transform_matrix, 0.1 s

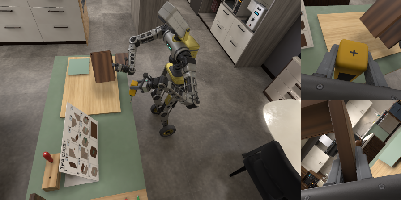R 590 -108 1037, 88 -40 26, -16 -76 -63, 16. L 484 320 1178, 73 -50 -47, -57 -82 0, 42. Base. Camera 709 1097 2019, -27 -58 -77, -95 30 11
right matrix: -0.446 -0.160 0.881 0.590 -0.510 -0.763 -0.396 -0.108 0.736 -0.626 0.259 1.037; gripper: 0.016
left matrix: 0.383 -0.572 0.726 0.484 -0.269 -0.820 -0.505 0.320 0.884 -0.002 -0.468 1.178; gripper: 0.042
base: 0.000 0.000 0.000

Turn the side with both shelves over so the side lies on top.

right matrix: -0.453 -0.144 0.880 0.588 -0.424 -0.833 -0.355 -0.112 0.784 -0.534 0.317 1.039; gripper: 0.001
left matrix: 0.381 -0.572 0.726 0.483 -0.269 -0.820 -0.505 0.320 0.885 -0.003 -0.466 1.179; gripper: 0.032
